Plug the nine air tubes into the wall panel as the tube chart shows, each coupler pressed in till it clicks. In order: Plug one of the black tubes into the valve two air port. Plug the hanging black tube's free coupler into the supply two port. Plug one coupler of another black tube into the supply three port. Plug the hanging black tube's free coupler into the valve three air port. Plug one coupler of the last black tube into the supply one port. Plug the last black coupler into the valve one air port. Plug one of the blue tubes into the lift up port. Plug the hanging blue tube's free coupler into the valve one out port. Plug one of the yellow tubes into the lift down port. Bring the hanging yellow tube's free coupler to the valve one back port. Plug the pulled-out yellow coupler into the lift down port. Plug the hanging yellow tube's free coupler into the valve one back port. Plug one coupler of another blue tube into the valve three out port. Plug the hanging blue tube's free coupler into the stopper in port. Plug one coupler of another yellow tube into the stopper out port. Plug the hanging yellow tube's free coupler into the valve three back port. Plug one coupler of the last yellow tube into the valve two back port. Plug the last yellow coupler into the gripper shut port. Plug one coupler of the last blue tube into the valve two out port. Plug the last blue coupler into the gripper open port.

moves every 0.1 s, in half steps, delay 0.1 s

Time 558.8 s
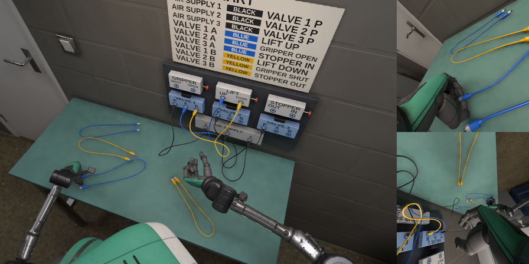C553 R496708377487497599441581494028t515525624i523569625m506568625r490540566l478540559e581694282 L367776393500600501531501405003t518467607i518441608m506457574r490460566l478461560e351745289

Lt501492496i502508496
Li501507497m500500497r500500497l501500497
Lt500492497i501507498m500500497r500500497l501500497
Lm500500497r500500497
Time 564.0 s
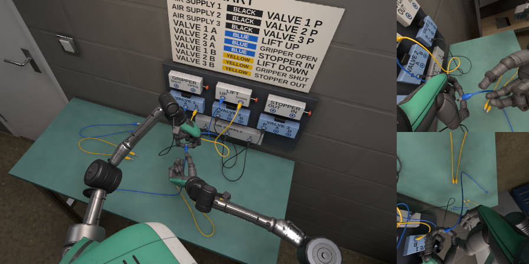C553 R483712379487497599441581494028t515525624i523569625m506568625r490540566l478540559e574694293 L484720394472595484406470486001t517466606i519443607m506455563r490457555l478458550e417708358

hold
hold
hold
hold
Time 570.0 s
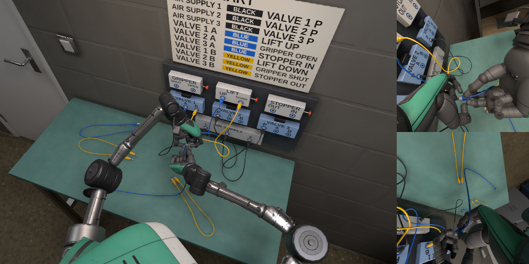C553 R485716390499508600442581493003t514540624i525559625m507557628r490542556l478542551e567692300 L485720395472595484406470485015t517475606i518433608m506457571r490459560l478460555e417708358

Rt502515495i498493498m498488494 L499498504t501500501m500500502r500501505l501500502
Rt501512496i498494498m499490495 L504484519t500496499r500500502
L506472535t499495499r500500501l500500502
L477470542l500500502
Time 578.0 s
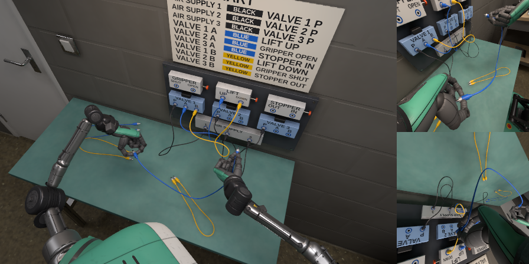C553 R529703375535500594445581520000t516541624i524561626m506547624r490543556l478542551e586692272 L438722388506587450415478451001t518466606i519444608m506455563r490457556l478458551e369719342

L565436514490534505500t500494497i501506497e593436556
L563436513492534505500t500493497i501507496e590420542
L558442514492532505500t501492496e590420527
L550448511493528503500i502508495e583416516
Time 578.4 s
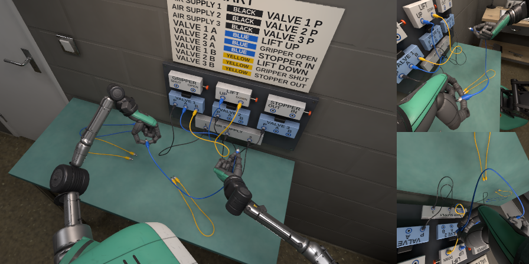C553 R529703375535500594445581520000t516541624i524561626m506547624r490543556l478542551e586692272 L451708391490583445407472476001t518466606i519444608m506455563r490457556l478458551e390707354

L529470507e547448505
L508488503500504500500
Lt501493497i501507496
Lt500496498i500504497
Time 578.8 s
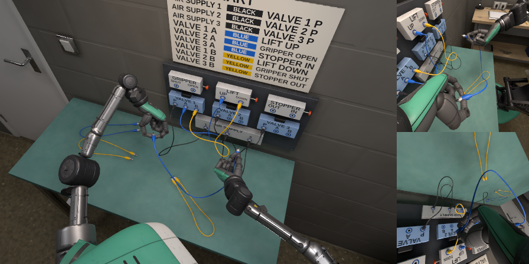C553 R529703375535500594445581520000t516541624i524561626m506547624r490543556l478542551e586692272 L456703393483581444406470486001t519466606i519444608m506455563r490457556l478458551e401696356

Lt500497499i500503498
hold
R501498498 Lr500500501
R501498498 L500498500m500500501
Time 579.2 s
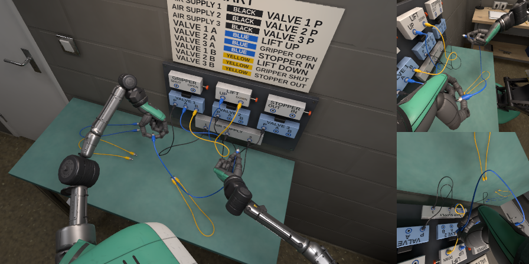C553 R529704375535500594445581520000t516541624i524561626m506547624r490543556l478542551e586692272 L456703393483581444406470486001t518466606i519443607m506455563r490457556l478458551e401696356

hold
hold
L501500498
hold
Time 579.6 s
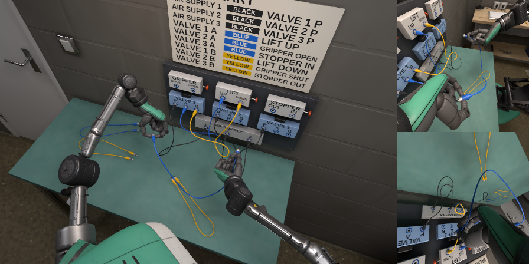C553 R530703375534500594445581520000t516541624i524561626m506547624r490543556l478542551e586692272 L456703393483581444406470486002t518466606i519443607m506455564r490457557l478458551e401696356

B501496500
B501484500
B502469500
B503457500
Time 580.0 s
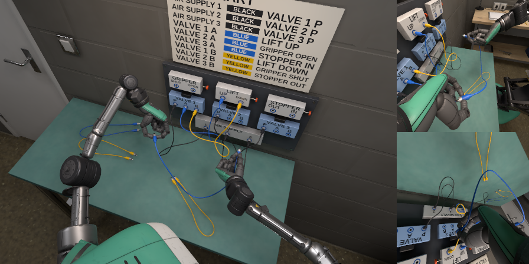C553 R532703375535500594445581520000t516541624i524561626m506547624r490543556l478542551e588692271 L459703392484581444405471486002t518466606i519443607m506455564r490457557l478458551e404696356

B504452500
B504455500
B503466500
B501481500
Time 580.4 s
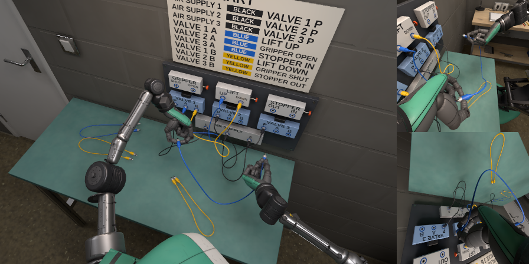C553 R554704369535500594444580520000t516541624i524561626m506547624r490543556l478542551e607692266 L481703386483581444406470486002t518466606i519443607m506455564r490457557l478458551e422696351

hold
hold
hold
hold
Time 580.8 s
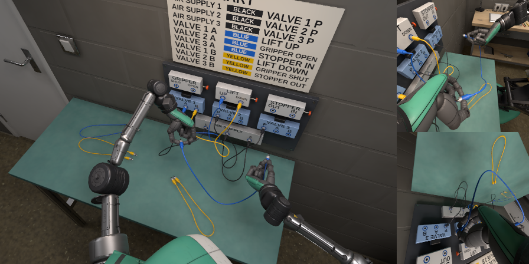C553 R554703368534500594445581520000t516541624i524561626m506547624r490543556l478542551e611692265 L481703386483581444405471486002t518466606i519443607m506455564r490457557l478458551e427696349

hold
hold
hold
hold
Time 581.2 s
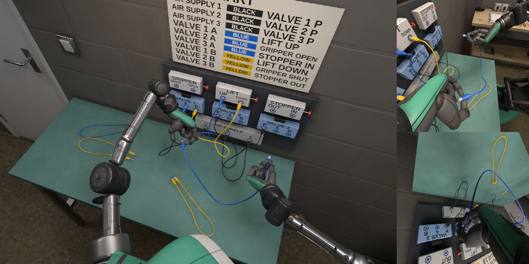C553 R555703368535500594445581520000t516541624i524561626m506547624r490543556l478542551e611692265 L482703385483581444406470486002t518466606i519443607m506455564r490457557l478458551e427696349

hold
R508522517
R515546539m500498499
R522562557
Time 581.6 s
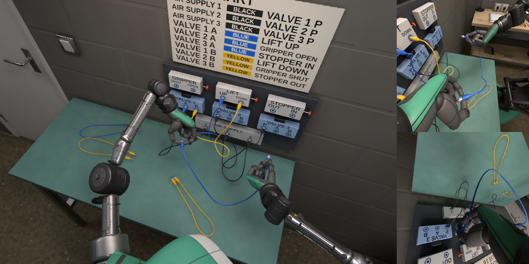C553 R556707371535500594445581520000t516541624i524561626m506547624r490543556l478542551e611693265 L482703385483581444406471486002t518466606i519443607m506455564r490457557l478458551e427696349

R526562570
R530544582t500512496
R531520587
R526504574e481498536
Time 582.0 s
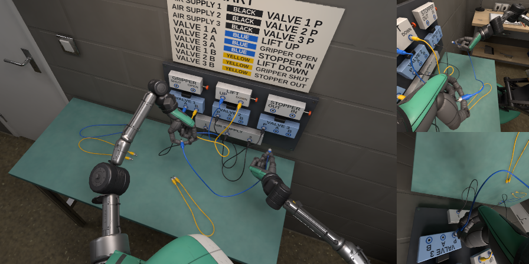C553 R562717387535500594445581520000t516541624i524561626m506547624r490543556l478542551e609698272 L482703386483581444406470486002t518466606i519443607m506455564r490457557l478458551e427696349

R518500553e485496526
R511498531e490496515
R506496516t500510497
Rt499508498i499493498m500499500
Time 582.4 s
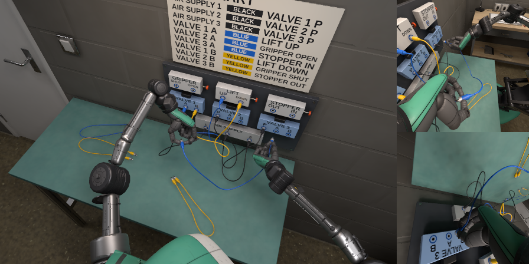C553 R566718397535500594445581520000t516541624i524561626m506547624r490543556l478542551e606698278 L482703386483581444405471486002t518466606i519443607m506455564r490457557l478458551e427696349

hold
Ri499492498
Rt500509497m500498499
Lt501496498i500503499l500500501
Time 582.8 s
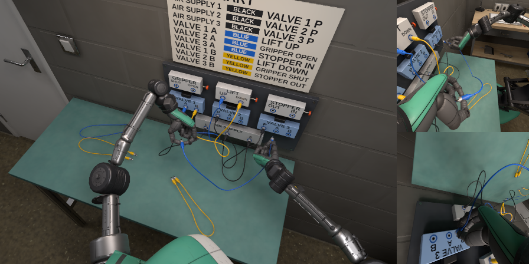C553 R566718397535500594445581520000t516541625i525561626m506547624r490543556l478542551e606698278 L482703386483581444406470486002t518466606i519443607m506455564r490457557l478458551e427696349

hold
hold
hold
hold
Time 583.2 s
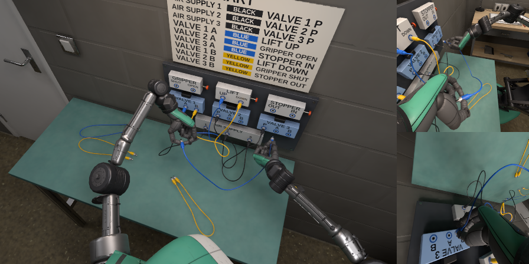C553 R566718397535500594445581520000t516541625i525561627m506547624r490543556l478542551e606698278 L482703386483581444406471486002t519466606i518443608m506455564r490457557l478458552e427696349

Li501505498
R503498502497502501500
R518492519484504506500
R529486533475504510500
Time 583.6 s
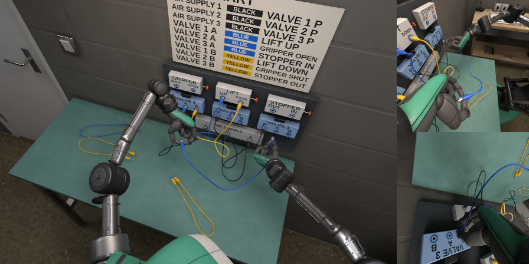C553 R567718398535503593444581519000t516541625i525561627m506547624r490543556l478542551e606698279 L482703386483581444406470486001t519466606i519443608m506455564r490457557l478458552e427696349

R517488528481502507500
R503498517
R498500511
R498500511
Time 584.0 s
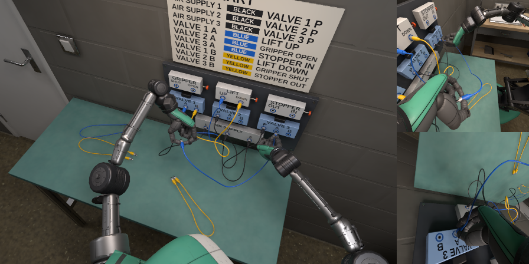C553 R570717403537514592441580511000t516541625i525561627m506547624r490543556l478542551e602695283 L482703386483581444406470486001t519466606i519443608m506455564r490457557l478458552e427696349

R501498510
R503498509
R505500508
Rt500511496i497491497m500497498
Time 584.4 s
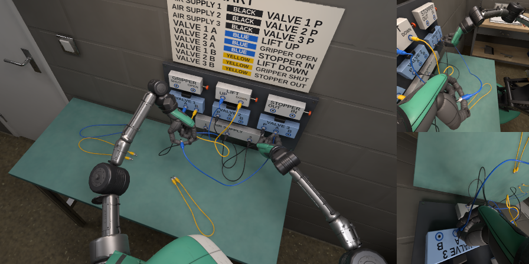C553 R570717405537514592441580511000t516541625i525561627m506547624r490543556l478542551e601695285 L482703385483581444406471486001t519466606i519443608m506455564r490457557l478458552e427696349

Rt500512496i497490497m500496498
Rt500512495
hold
hold
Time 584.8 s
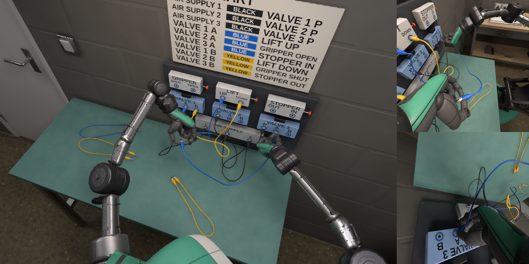C553 R571717405537514592441580511000t517541624i525561627m506547624r490543556l478542551e601695285 L482703385483581444406471486001t519466606i519443608m506455564r490457557l478458552e427696349

R502500504
hold
hold
R502498501t499506498i498493498m500502500r500499502l500499501
R503498499503500499500t498497499i499498498m500510501r500498506l501498505
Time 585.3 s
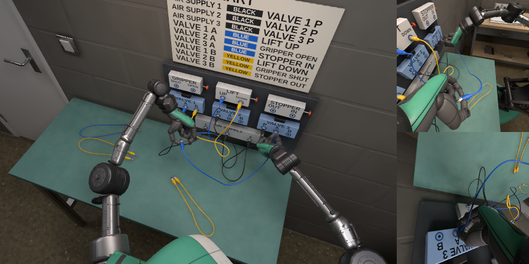C553 R570717405537514592441580511000t517541624i525561627m506547624r490543556l478542551e601695285 L482703385483581444406471486001t519466606i519443608m506455564r490457557l478458552e427696349

R502502497508498498500t498491500i499501499m500515502r500496507l501497506
R499506494515498495500t498490501m500514502r500499507l500498506
R497508491519498493500t499493501m501513502r500500504
R493506488516498494500i499498499m501510501r500500502l500500502
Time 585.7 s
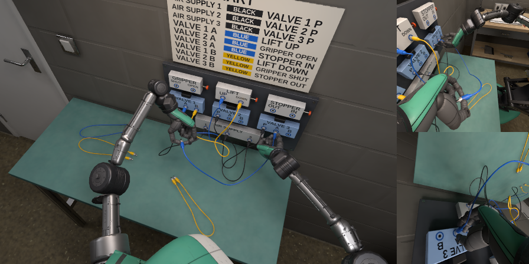C553 R571717404536507593443581516014t515533625i524564626m506560625r490540564l479539558e602696283 L482703386483581444406470486001t519466606i519443608m506455564r490457557l478458552e427696349

R497502491509498497500m500502500r500500502l501500502
Ri499499499m500498500r500500501
Rm500496500
Ri501500500
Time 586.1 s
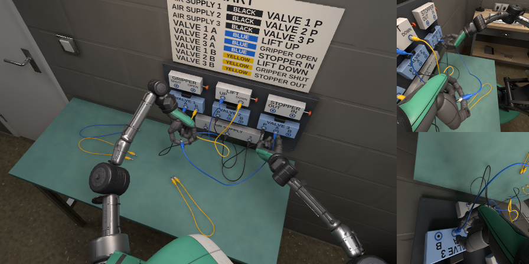C553 R570718403535500594445581521017t515531625i523562625m506564626r490540566l479539560e604698281 L482703386483581444406471486001t519466606i519443608m506455564r490457557l478458552e427696349

Ri501500501
hold
Rt500505500i500497500m500495500
Rt500506500i500494500
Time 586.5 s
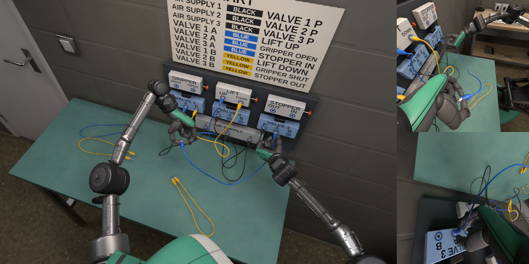C553 R570718403535500594445581520016t515531625i524562626m506562625r490540566l479539560e604698281 L482703386483581444406470486001t519466606i519443608m506455564r490457557l478458552e427696349

R500500500t500506500i500494500m500494500
Rt500506500i499500500m500494500
Rt500506500m500494500
R500498500t500506500m500494500
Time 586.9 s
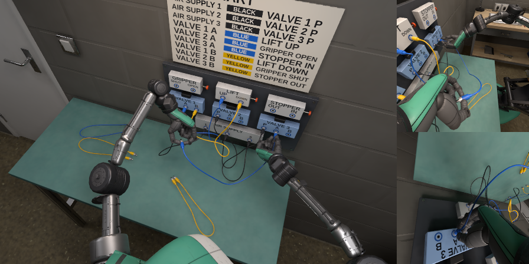C553 R570718403535500594445581520003t515539625i524558626m506554626r490540566l479539560e604698281 L482703386483581444406471486001t519466606i519443608m506455564r490457557l478458552e427696349

Rt500501499m500494499
Rt501504498i500497499m500498499
R501500503t501509497i500494499m499497498r500500499l500501498
R501500506i500494498m499497498r500500497l500500497
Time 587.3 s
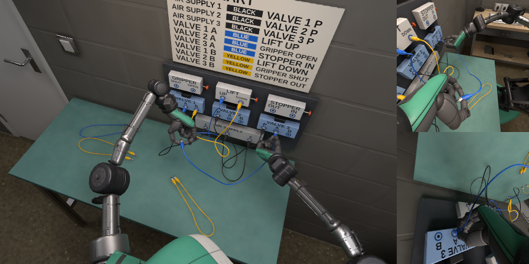C553 R570718403535500594445581520000t515540625i523559626m507550626r490540566l479539560e604698281 L482703386483581444406471486001t519466606i519443608m506455564r490457557l478458552e427696349

hold
R502500504r500500497l500500497
Rr500500497
Rr500501498
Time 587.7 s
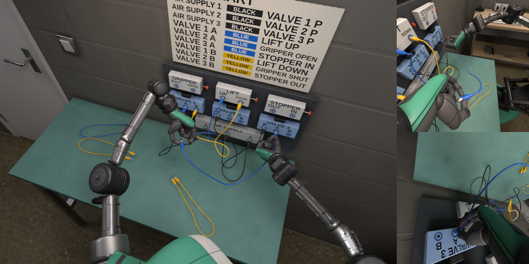C553 R570718403535500594445581521000t515542625i524558625m506550625r490540562l479539556e604698281 L482703385483581444406471486001t519466606i519443608m506455564r490457557l478458552e427696349

Rr500501498l500501499
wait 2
R503498507
R505496508
R505496510
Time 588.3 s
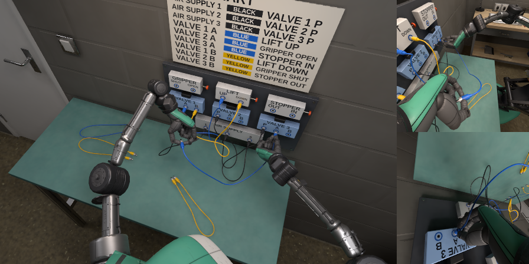C553 R570718403535500594445581520000t515542625i524558625m506550625r490541560l478540555e604698281 L482703385483581444406471486001t519466606i519443608m506455564r490457557l478458552e427696349

R507498514
R508500517
R509500520
hold
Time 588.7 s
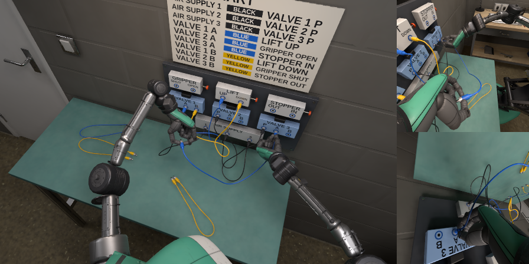C553 R570717404535500594445581520000t514542625i524558625m506550625r490541560l478540555e603698282 L482703385483581444405471486001t519466606i519443608m506455564r490457557l478458552e427696349

hold
R510500511
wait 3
R506500506
R504500501
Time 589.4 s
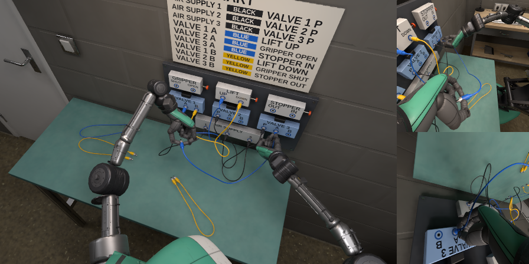C553 R570717405535501594444581520000t514542624i524558625m506550625r490541560l478540555e603698283 L482703385483581444405471486001t519466606i519443608m506455564r490457557l478458552e427696349

R504500498
R502498497
R502498497
hold
Rr499501499l500501499
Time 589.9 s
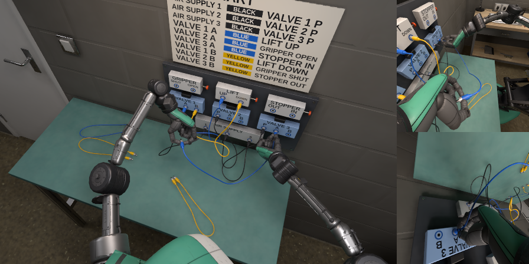C553 R570717404535500594445581520000t514542624i524558625m506550625r490541560l478540555e604698282 L482703386483581444406471486001t519466606i519443608m506455564r490457557l478458552e427696349

Rt501506498i499496499m500497498
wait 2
Rm500497499
L506502499
Rt501500499i499500499m500502499r500500501l501499501 L524512499
Rt500490500i500506500m500512500r500499504l500500502 L545526501
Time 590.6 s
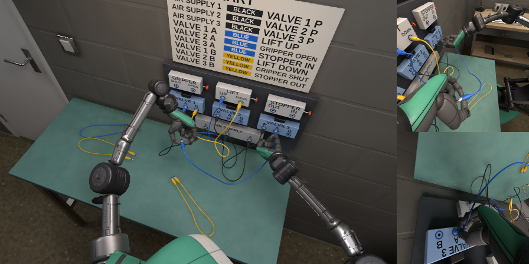C553 R570717404535500594445581520000t515542624i524558625m506551626r490542559l478541554e604698282 L483704386483581444405471486001t519466606i519443608m506455564r490457557l478458552e427696349

R499500497t500483500i500509500m500516500r500500504l501498504 L564538501
R497500491i500509500m500515500r500501503e503496495 L575544501
R491500477m500508500r500500502l501499503e508496488 L580546502
R486500462i500502500r500500502e514498478 L578544501t500495498i501506497
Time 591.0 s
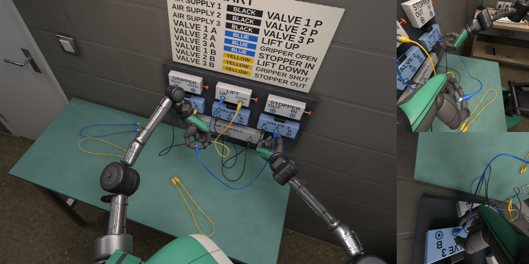C553 R570717403535500594445581521023t515529624i524567625m506566625r490542563l479539557e604698281 L495711386483581444406470486001t519466606i519443608m506455564r490457557l478458552e434699351

R481498445e518496469 L565536499t500494497i501507496m500500499r500500499l501500499
R473498435r500499501l500500501 L548528500t500493497
R450494441503492499500 L524512499t500492496i502508495
R427498450500482500500r500499501 Lt500493497i501507496
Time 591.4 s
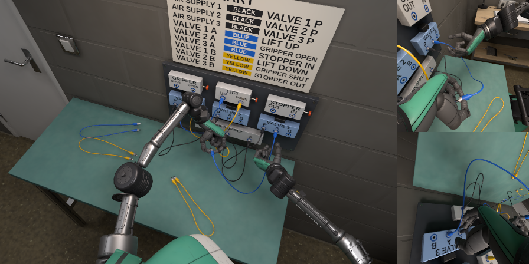C553 R565717391534500594445581520029t515525624i524569625m506569625r490541565l479539559e607697275 L510719386483581444406470486001t519466606i519444608m506455563r490457556l478458551e444700351

R414494456500478500500 Lt500496499i501505498
R410492458502476501500
R409492457503476499500
R410494455501476498500 L501500498l500500501
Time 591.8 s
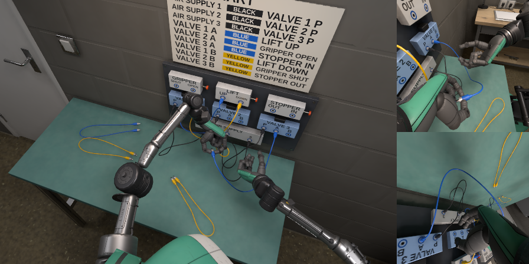C553 R546716382518499598442580512029t515525624i524569625m506569625r490540566l478539560e608697274 L510719386483581444405471486002t518466607i519444608m506455563r490457556l478458551e445701351

R410492455500476500500e492486512
R409492457502476501500
R406492468502474501500
R406490479500476500500
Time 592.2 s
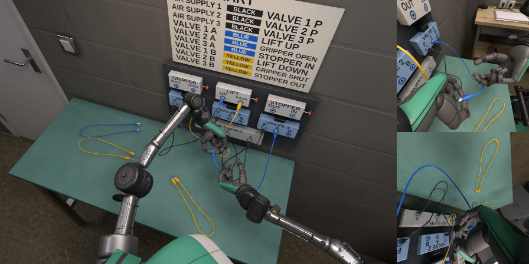C553 R525714373501498600441581503029t515525624i524569625m506569625r490540566l478539560e606695277 L510719386483581444405471486002t518466607i519444608m506455563r490457556l478458551e445701351

R423492493501480498500
R447494501501486498500
R470496502500492500500
R484498499
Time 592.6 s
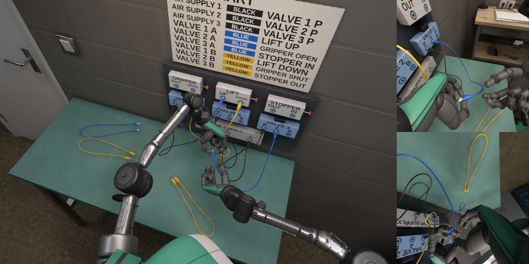C553 R510713372488497599441581495029t515525624i524569625m506569625r490540566l478539560e601694284 L510719386483581444405471486002t518466607i519444608m506455563r490457556l478458552e445701351

R494498498502498501500
hold
hold
hold
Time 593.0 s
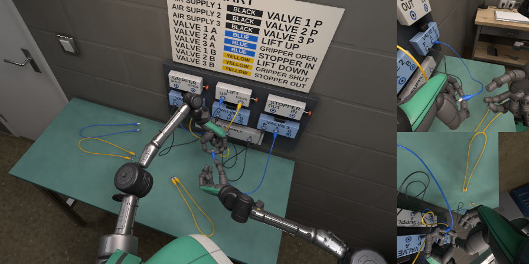C553 R509712372487497599441581495029t515525624i524569625m506569625r490540566l478539560e600694286 L510719386483581444405471486002t518466607i519444608m506455563r490457556l478458552e445701351

R500500500
hold
hold
hold
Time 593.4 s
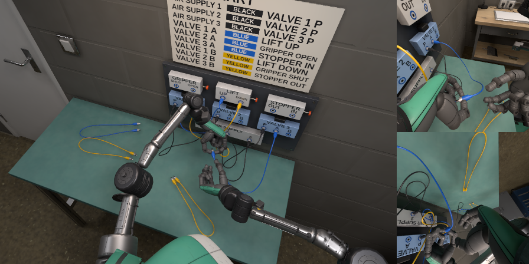C553 R509712372487497599441581495029t515525624i524569625m506569625r490540566l478539560e600694286 L510719386483581444405471486002t518466607i519444608m506455563r490457556l478458552e445701351

hold
hold
hold
hold
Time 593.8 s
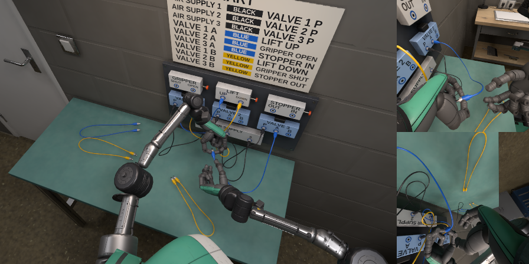C553 R509712372487497599441581495029t515525624i524569625m506569625r490540566l478539560e600694286 L510719386483581444405471486002t518466607i519444608m506455563r490457556l478458552e445701351

R496500524500498500500
R494502546
R496508550498498499500
R503508540
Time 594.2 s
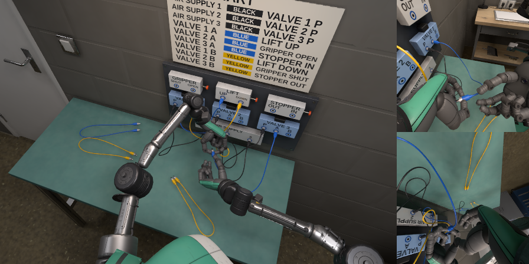C553 R508713378486497599441581494029t515525624i524569625m506569625r490540566l478539560e598694288 L510719386483581444405471486002t518466607i519444608m506455563r490457556l478458552e445701351

R510510525e498502503
R515510514e501500498
R514510507
R509508504 Lt502495498i501504498m500500501
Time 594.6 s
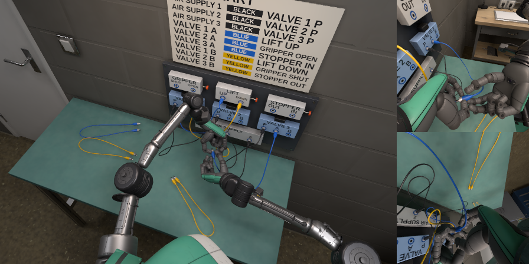C553 R510715383486497599442581494029t515525624i524569625m506569625r490540566l478539560e597694289 L510719386483581444405471486002t518466607i519444608m506455563r490457556l478458552e445701351

hold
hold
hold
hold
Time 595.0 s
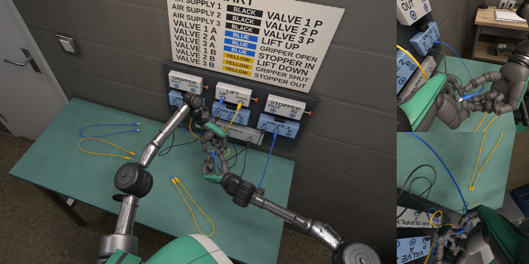C553 R511716384486497599442581494029t515525624i524569625m506569625r490540566l478539560e597695289 L510719386483581444405471486002t519466607i519444608m506455564r490457556l478458552e445701351

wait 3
Rt500505500i500496500m500495500
hold
Ri500495500m500495500
Rt500504500i500495500m500495500
Rt500504500i500495500m500495500
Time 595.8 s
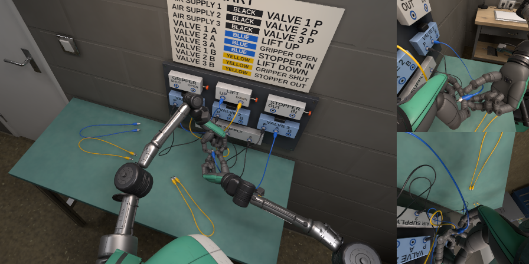C553 R511716384486497599442581494020t515530624i524565625m506564625r490540566l478539560e597695289 L510719386483581444405471486002t519466607i519444608m506455564r490457556l478458552e445701351

Rt500504500i500495500m500495500
Rt500504500i500495500m500495500
Rt500504500i500495500m500494500
Rt500504500i499494500m500494499
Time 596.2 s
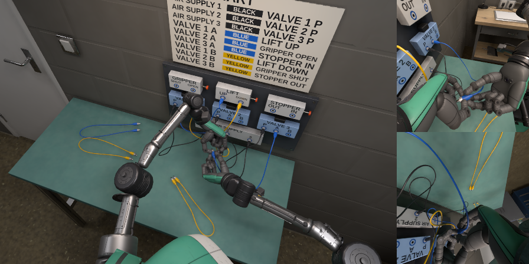C553 R511716384486497599442581494010t515534624i524559626m506559626r490540566l478539560e597695289 L510719386483581444405471486001t519466607i519444608m506455564r490457556l478458552e445701351

Rt500501500i499499500m500498499 Lt500495498i500506497
Rt500507497i499497498m499495497r500500499l500500499 Lt500494497i500507496m500500499
Rt501513495i499494497m499492496r500500497l501500497 Lt500493497i501507496l500500499
Rt501511496m499492496 Lt501492496i502508495
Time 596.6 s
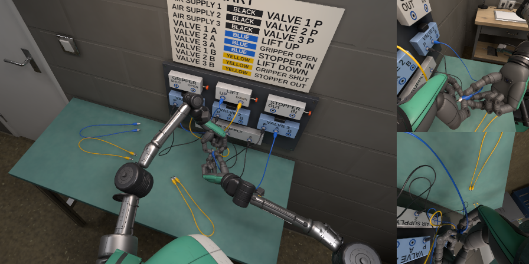C553 R511716384486497599442581494007t515536624i524557626m507558626r490540566l478539560e597695289 L510719386483581444405471486001t519466606i518444608m506455564r490457556l478458552e445701351

Rr500500497l501501497 Lt501491496i502509494
Rt501511497i498493498m500491496r500500497l501501497
Rt502513496m500490496
Rt502514495i498492497m499490495r500500497l500500498
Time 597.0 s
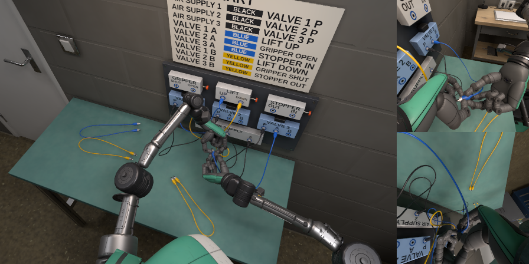C553 R511716384485498599442581493005t515538624i524556625m506558626r490540562l479540556e597695289 L510719386483581444405470486001t519466606i519444608m506455563r490457556l478458551e445701351

Rl500500498
Rr500501497l500500498
Rt502512495i498493497m500491496l500501498 Lt500495498i501505497
Rt502511496r500501498 Lt499500500i500501500
